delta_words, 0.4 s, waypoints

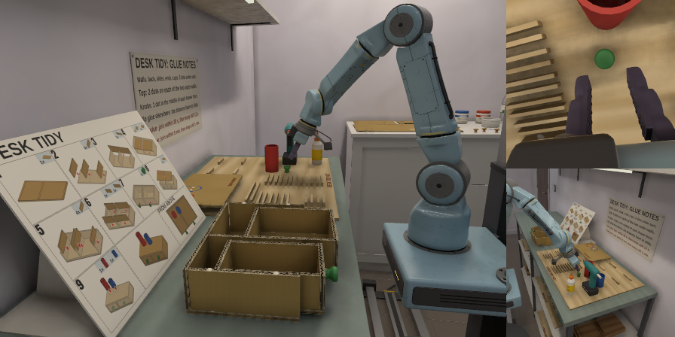R 122 274 1160, -43 90 8, 19 0 98, 32. Base. Camera 1205, -1 26 96, 100 3 0

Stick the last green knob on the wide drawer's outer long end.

R left 16 down 43 away 6 B500500500
